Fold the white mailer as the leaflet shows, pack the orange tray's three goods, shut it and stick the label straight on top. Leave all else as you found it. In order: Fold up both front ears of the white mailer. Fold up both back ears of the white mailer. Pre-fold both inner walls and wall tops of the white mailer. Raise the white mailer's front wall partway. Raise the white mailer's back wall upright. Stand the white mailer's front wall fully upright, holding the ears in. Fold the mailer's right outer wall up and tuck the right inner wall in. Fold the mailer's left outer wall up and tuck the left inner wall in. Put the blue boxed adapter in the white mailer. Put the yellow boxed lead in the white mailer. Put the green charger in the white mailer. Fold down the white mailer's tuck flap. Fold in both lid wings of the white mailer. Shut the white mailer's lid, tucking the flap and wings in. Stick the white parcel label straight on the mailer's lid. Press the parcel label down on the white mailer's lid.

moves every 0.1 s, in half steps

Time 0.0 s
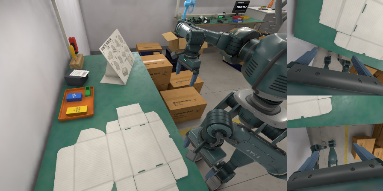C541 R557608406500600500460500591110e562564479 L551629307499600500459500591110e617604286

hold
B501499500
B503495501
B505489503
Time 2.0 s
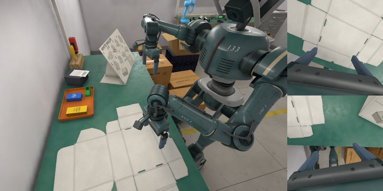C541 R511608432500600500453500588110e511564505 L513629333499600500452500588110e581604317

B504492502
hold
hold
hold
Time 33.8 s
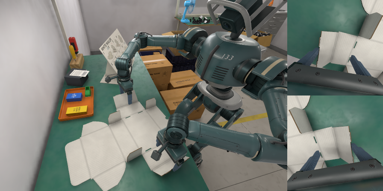C541 R478642404502600495451505587101e499584478 L526641317497600504450495587101e600587295

R500514500 L499514502
R483540527 L515540471
R479552537493500495500 L521552463508502503500
R481548531492500494500 L517546468509500504500
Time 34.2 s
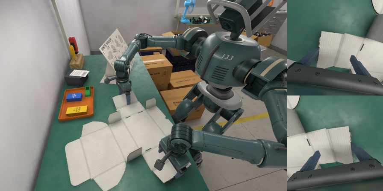C541 R475650410504600493451508587100e500587482 L529648311496600506451493587101e604589294

R486536524492500494500 L513534475508500506500
R488522521493500495500 L511524481507500505500
R494512513 L508512488
L502504497502500501500
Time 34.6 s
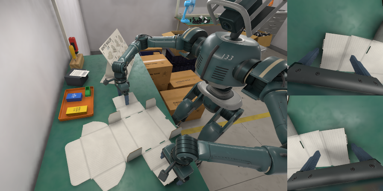C541 R473654413506599489451512586100e501590486 L531653308494599510451488586100e609592293

hold
hold
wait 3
R503512495498500499500 L495508507502500501500
R506522487497500498500 L493514514503500502500
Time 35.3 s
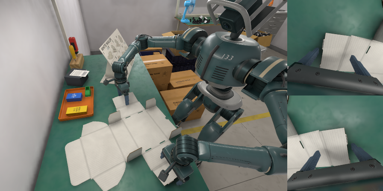C541 R474655413506599489451513586100e501590486 L531653308493599511451487586100e609592293

R509516484 L490510518
R509502484 L490502518
R507488486 L491488516
R506476487 L493478514
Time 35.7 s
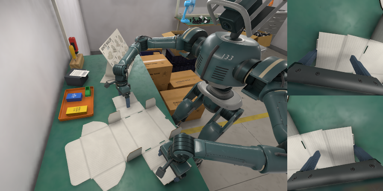C541 R475656410507599488451514586100e500591484 L529653312493599511451487586101e607593294

R510466482 L490470518e490482500
R512464479e495480489 L487468523
R515464474 L485468529
R519466469 L483470532
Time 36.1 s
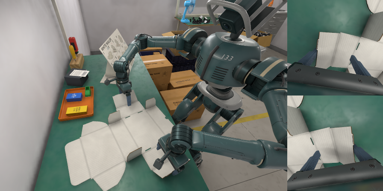C541 R477648406507599488451513586100e500587481 L527647316493599511451487586101e604589294

R522472464 L481474535
R522478462 L478480538
R524484458 L478486538
R524492458 L478490538502500501500
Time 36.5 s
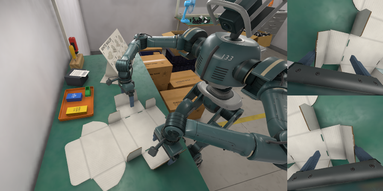C541 R482643398507599488451514586100e499586475 L522642324493599512451486586101e598588296

R525496457492500497500 L476494542507500505500
R524498455486500493500 L475500543513500506500
R524512458 L475512543511500505500
R522526462 L478524538
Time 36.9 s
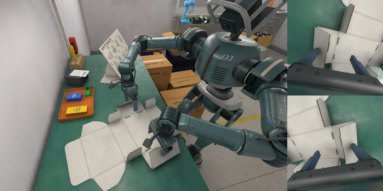C541 R487643388510598483452520585100e498587470 L517642333490598517452480585101e594589299

R515528471 L486528527
R510526482 L491526516
R507520490 L495520511
R505514493 L497514508
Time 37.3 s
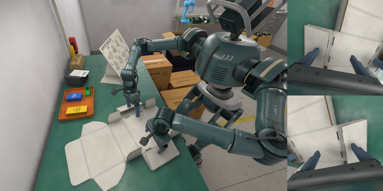C541 R490649384510598482452520585100e498590466 L515647337490598518452479585101e591592301

L498508503
hold
R500502500
hold
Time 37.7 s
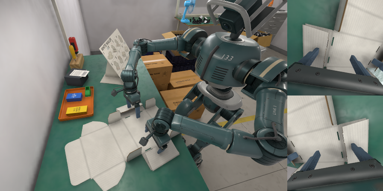C541 R490650384510598482452520585100e498590466 L514648338490598518452479585100e590592301

hold
R485468521 L508468481
R469436544 L518436459500500500500
R462438561502500501500 L531438441496500499500
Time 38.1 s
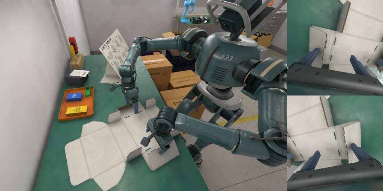C541 R487643388510598482452520585100e498587470 L516641333489598518452479585100e593589299

R459460569505500503500 L539460430493500495500
R461492568507500505500 L539492430493500495500
R468524556509500504500 L532524444493500495500
R486558524511500505500 L514558476490500493500
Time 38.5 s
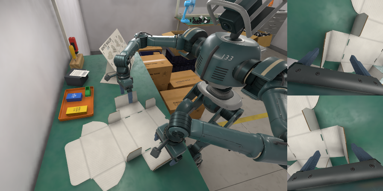C541 R479640403507599487451515586100e499585480 L525639319492599513451485586100e602587295

R503578492511500505500e497518473 L495578507489500495500
R510572478507500505500 L488572521492500497500e474518513
R510552478 L490552522e476514513
R513534482500500500500 L489532519
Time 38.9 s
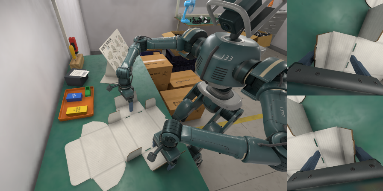C541 R480655400504600492451509587100e499589474 L523653322495600507451491587100e597592297

R510522482 L490524518
R510512482 L491512516
R509504484 L493504517
R510500485 L491500516
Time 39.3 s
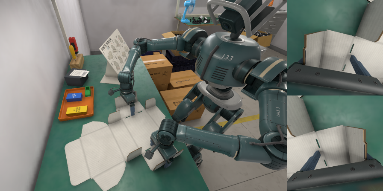C541 R482658396504600493451509587100e499591471 L521656325495600507451491587100e595593299

R508500488 L492500512
R505492493498500499500 L495492507
R503484492497500498500 L495484507503502502500
R503474492494500498500 L496474509508502503500
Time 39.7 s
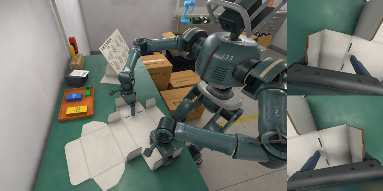C541 R483657395504600493451508587101e499590470 L520656326496600507451492587101e594593299

R506468492492498497500 L495468511509500504500
R508462488492498494500 L494462513508500506500
R510458482490500493500 L491458516508500506500
R512456479489500495500 L488456521508500506500
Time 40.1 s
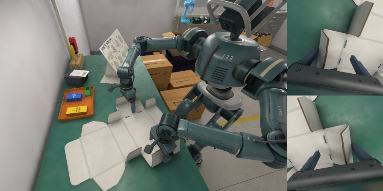C541 R484649394507599488451514586101e498588472 L519648328493599512451486586101e595591298

R515456474489498495500 L485456526511500505500
R519460469490498493500 L483460532513502506500
R521462466490500493500 L481464535512502508500
R522470464489500495500 L479470537510500507500
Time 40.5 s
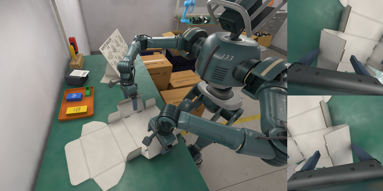C541 R486641389510598483452520585101e498585470 L517639332490598517452480585101e593588299

R522478464489500495500 L479476537509500504500
R521484466 L481486535
R518492471 L482492529
R513498482 L489498519503502502500
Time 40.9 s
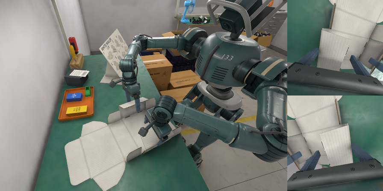C541 R490635381511597478452525584100e498584466 L513634340488597521452476584101e589587301

R506502492
L499504502503500502500
hold
R499504504 L502504497
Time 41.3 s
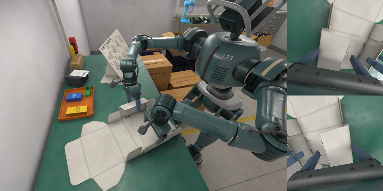C541 R491635381512597478452525584100e498584466 L512634341487597521452475584100e589587302

R483504532504500501500 L517504468497500498500
R465502561509500504500 L533502438492500494500
R458496571510500507500 L540496428490500493500
R461488570511500505500 L541490431490500493500
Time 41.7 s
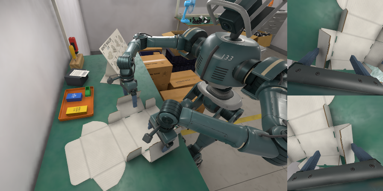C541 R485635391509598483451519585100e498583473 L518634330490598516451481585100e595586298

R470464554508500503500 L529464447492502497500
R484438530505500503460 L519436469494500498510
R513428495503502499460 L523430502497490498500
R538436463502510497460 L531438529499480497500e509464497
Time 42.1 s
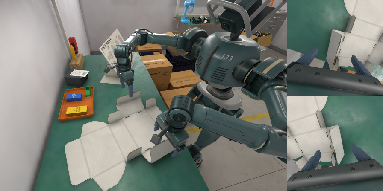C541 R482624398507599487452515586090e499578476 L524622324492599511449486585110e599581296

R541460451501528491460e498478460 L530464538499464494500
R534486451500546483500e499486463 L528488537497448493500
R525502454499556480500e498500467 L525502534497440493500
R521508459500556478500e498512474 L521506529500438493500
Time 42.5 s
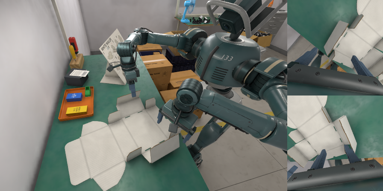C541 R490619387514598485482518597054e498575467 L531618332493599508422490561110e601576295

R517510461500556478500e499512480 L521506526500440493500
R515512464499556480500e500506486 L521510526499440494500
R516514467499556480500e500512490 L519510525499440494500
R516512467501556481500e500512490 L519510525499440494500
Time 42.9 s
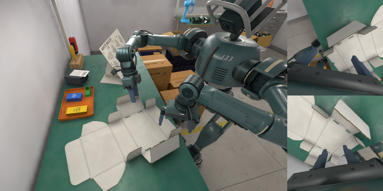C541 R493621379521595477527517595050e498578464 L535620337494600505402493520110e601575295

R514516466501556481500e501510496 L519512528497438493500
R514520469499556480500 L519514528497440493500
R516522467500556478500 L519518528499440494500
R517528465500556478500 L520524531499442494500
